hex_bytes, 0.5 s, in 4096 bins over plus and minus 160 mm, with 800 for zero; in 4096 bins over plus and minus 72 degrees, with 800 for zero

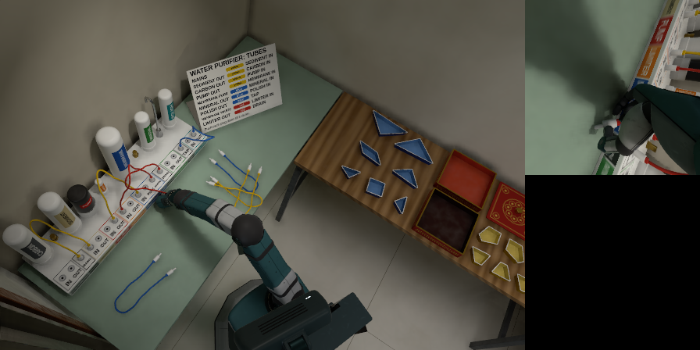R -209 1569 684, 8 70 71, -89 37 -27, 15, tips 17 26 106, 17 67 108, 6 43 74. Base. Camera 1580, 10 89 45, 99 -11 0

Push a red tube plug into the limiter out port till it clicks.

8007FA7FA800800800E017FE7C58028107B0802800800800800800800
